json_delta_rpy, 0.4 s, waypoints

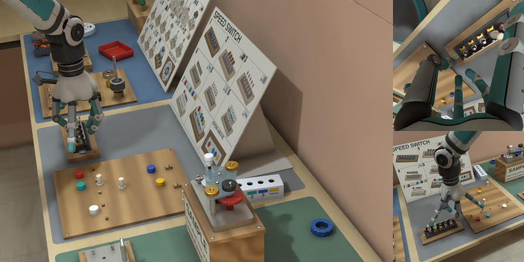R 511 358 884, 0 0 -100, 100 -8 0, 30, tips 0 -23 147, 111 -36 131, 14 19 147, -13 19 146, -110 -36 131. Camera 335 -1027 1642, 28 82 -50, 93 -35 -6

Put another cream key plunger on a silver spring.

{"arm": {"position": {"x": 0.6, "y": -146.0, "z": -17.4}, "thumb": {"thumb_x": 0.0, "thumb_y": 0.1, "thumb_z": 0.1}, "index": {"index_x": 1.5, "index_y": -0.6, "index_z": -1.5}, "middle": {"middle_x": -0.2, "middle_y": -0.2, "middle_z": 0.0}, "ring": {"ring_x": 0.0, "ring_y": 0.2, "ring_z": 0.0}, "little": {"little_x": -3.6, "little_y": -1.1, "little_z": -3.5}}}
